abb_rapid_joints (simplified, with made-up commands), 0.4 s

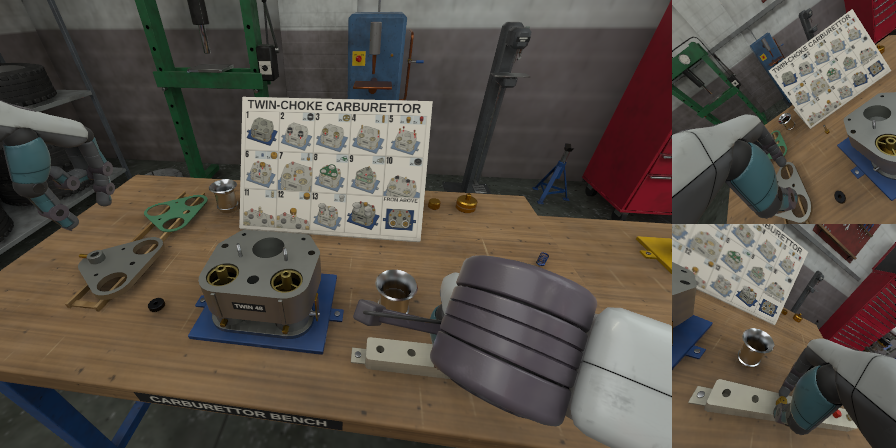R joints 125 65 -90 133 50 -86 86, 656 -254 886, 5 -2 -100, 96 -28 5, 3, tips 21 41 153, 24 72 155, 8 55 90. L joints 128 65 -72 120 72 -85 51, 702 280 1044, 0 1 -100, -100 2 0, 23, tips 21 -28 154, 23 -88 155, 8 -54 93. Torso joints 298. Camera 385 -147 1284, 80 14 -59, 16 -99 -1
T_ROB_R: MoveAbsJ [125.1,65.5,-90.0,133.1,49.9,-86.2,85.5], v10, fine, tool0;
T_ROB_R: g_MoveTo 2.6;
T_ROB_R: Set_thumb [21.3,40.5,152.8];
T_ROB_R: Set_index [24.1,72.4,154.6];
T_ROB_R: Set_middle [8.2,54.6,90.1];
T_ROB_L: MoveAbsJ [128.2,65.2,-71.6,119.7,71.9,-85.3,51.4], v10, fine, tool0;
T_ROB_L: g_MoveTo 22.7;
T_ROB_L: Set_thumb [21.3,-28.0,153.5];
T_ROB_L: Set_index [22.6,-87.9,155.2];
T_ROB_L: Set_middle [8.3,-54.3,93.4];
Set_torso [297.6];

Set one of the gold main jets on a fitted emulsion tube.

T_ROB_R: MoveAbsJ [127.1,65.3,-87.4,132.8,53.7,-87.4,82.8], v80, fine, tool0;
T_ROB_R: g_MoveTo 0.0;
T_ROB_R: Set_thumb [22.3,52.7,149.8];
T_ROB_R: Set_index [25.1,62.2,151.6];
T_ROB_R: Set_middle [8.3,54.6,84.3];
T_ROB_L: g_MoveTo 23.2;
T_ROB_L: Set_thumb [21.4,-27.7,153.5];
T_ROB_L: Set_index [22.5,-88.1,155.1];
T_ROB_L: Set_middle [8.2,-54.1,93.3];
